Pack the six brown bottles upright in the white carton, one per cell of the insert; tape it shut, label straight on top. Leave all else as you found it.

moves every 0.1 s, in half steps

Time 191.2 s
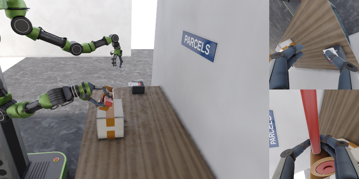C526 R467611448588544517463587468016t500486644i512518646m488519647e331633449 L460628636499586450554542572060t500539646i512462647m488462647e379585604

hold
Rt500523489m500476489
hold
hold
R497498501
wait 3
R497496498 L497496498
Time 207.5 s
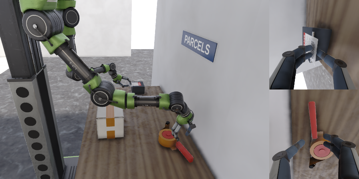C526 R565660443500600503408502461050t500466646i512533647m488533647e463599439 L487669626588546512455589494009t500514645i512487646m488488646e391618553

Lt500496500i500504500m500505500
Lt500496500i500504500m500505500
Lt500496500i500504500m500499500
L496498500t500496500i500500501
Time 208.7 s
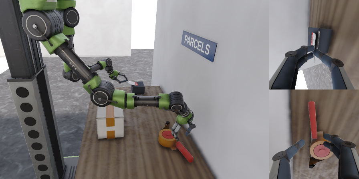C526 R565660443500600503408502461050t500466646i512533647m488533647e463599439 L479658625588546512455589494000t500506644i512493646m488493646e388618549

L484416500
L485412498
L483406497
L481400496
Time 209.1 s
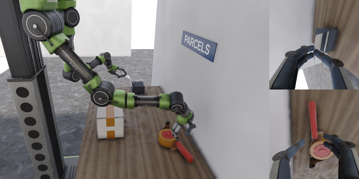C526 R566660443500600503408502461050t500466646i512533647m488533647e463599439 L477644624588546513455589494000t500506644i512493646m488493646e388618548

L480406498
L482418499
L488444500
hold
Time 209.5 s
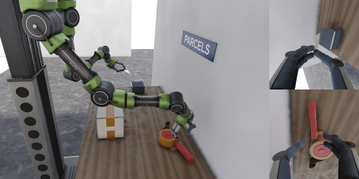C526 R565660443500600503408502461050t500466646i512533647m488533647e463599439 L475632624588546513455589494000t500506644i512493646m488493646e388618549

hold
hold
hold
hold
Rt500509500i500491500m500492500
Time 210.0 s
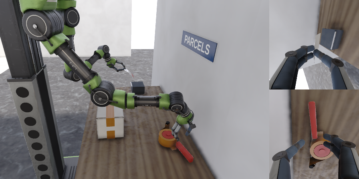C526 R565660443500600503408502461050t500466646i512533647m488533647e463599439 L474631624588546512455589494000t500506644i512493646m488493646e389618550

Rt500512500i500488500m500488500
Rt500512500i500487500m500488500
Rt500512500i500487500m500488500
Rt500512500i500488500m500488500
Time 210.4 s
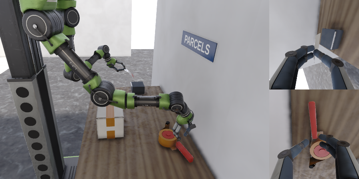C526 R565660443500600503408502461023t500479646i512519647m488520647e463599439 L475631624588546512455589494000t500506644i512493646m488493646e389618550

Rt500507498i500494498m500495499
Rt500503500i500496500m500497500
Rt500505499i500496499m500496499
Rt500514494i500489496m500489496
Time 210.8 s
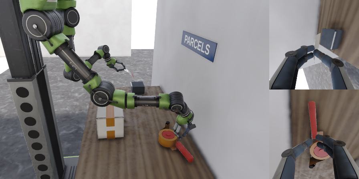C526 R565660443500600503408502461008t500487645i512512647m488513646e463599439 L474631624588546512455589494000t500506644i512493646m488493646e389618550

Rt500502499i500498499m500498499
Rt500508497i500493498m500493498
Rt500493503i500504502m500504502
Rt500501500i500499500m500499500
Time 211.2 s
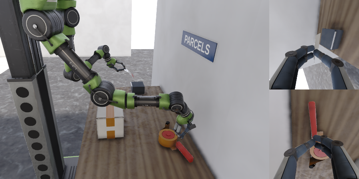C526 R565660443500600503408502461000t500495643i512506645m488507645e463599439 L474631624588546512455589494000t500506644i512493646m488493646e389618550

Rt500494503i500504502m500504502
hold
Ri500503501m500502501
hold
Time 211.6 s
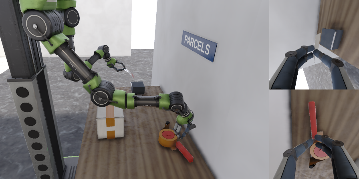C526 R565660443500600503408502461004t500489645i512510646m488510646e463599439 L474631624588546512455589494000t500506644i512493646m488493646e389618550

Lt500493497m500508497
hold
hold
hold
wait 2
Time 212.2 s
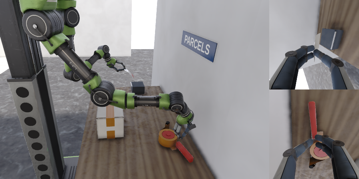C526 R565660443500600503408502461004t500489645i512510646m488510646e463599439 L474631624588546512455589494000t500506644i512493646m488494646e389618550

B498500500
B490501500
L497498498 B479502500
R493494500 B468504499
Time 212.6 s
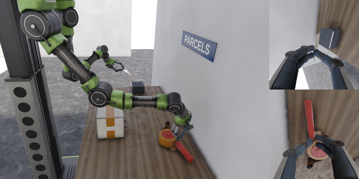C526 R563661443500600503408501461004t500489645i512510646m488510646e458599439 L472632624588546512454589494000t500506644i512493646m488494646e385618550

B459505499
B450506499
B442506500
B436507499
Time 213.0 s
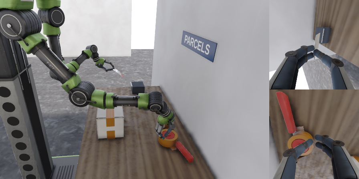C526 R538660441500600503408502462004t500489645i512510646m488510646e438599438 L447631623588546512455589494000t500506644i512493646m488494646e365618549

B433507499
B431507499
B431507499
B432508499
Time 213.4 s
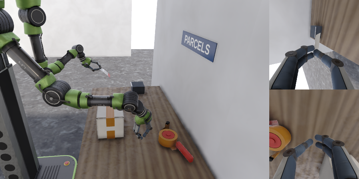C526 R512660440500600503408502462004t500489645i512510646m488510646e409599436 L422631622588545512455589494000t500506644i512493646m488494646e336618548

B436507499
B441506499
B447506499
B455505499
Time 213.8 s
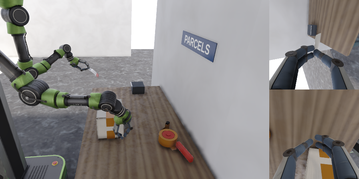C526 R484660438501600503407502462004t500489645i512510646m488510646e384599435 L395631621588545512455589494000t500506644i512493646m488494646e311618547

B465504500
B475503500
B486502500
hold
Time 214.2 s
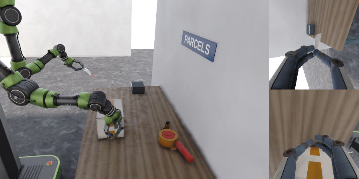C526 R475660438501600503407502462004t500489645i512510646m488510646e373599435 L385631620588545512455589494000t500506644i512493646m488494646e300618547

Li500506498m500508496
hold
hold
hold
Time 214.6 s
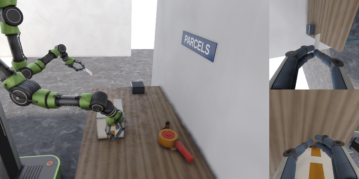C526 R476661438500600503407501462004t500489645i512510646m488510646e373599435 L387631620588546512455589494000t500506644i512493646m488494646e300618547

hold
hold
hold
hold
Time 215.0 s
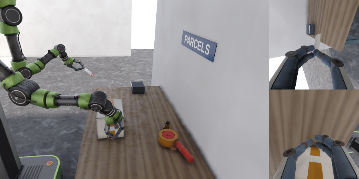C526 R475660438500600503407502462004t500489645i512510646m488510646e372599435 L386631620588546512455589494000t500506644i512493646m488494646e300618547

R500492507501492498500 L511498478
R498484515503482495500 L523496453499500502500
R497472528505466491500 L540492417500500504500
R498464538508454486500 L556490391500500504500
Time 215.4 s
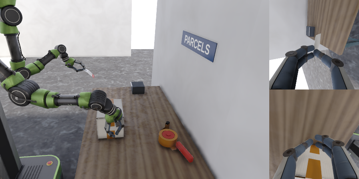C526 R475659440502600504411504455004t500489645i512510646m488510646e372599435 L389631615588546512454589494000t500506644i512493646m488494646e298618545

R502454552510440483500 L567488372499500506500
R503446562512430479500 L573488362499500506500
R505438570513420478500 L575488358499500506500
R505434573512416477500 L576490357499500506500
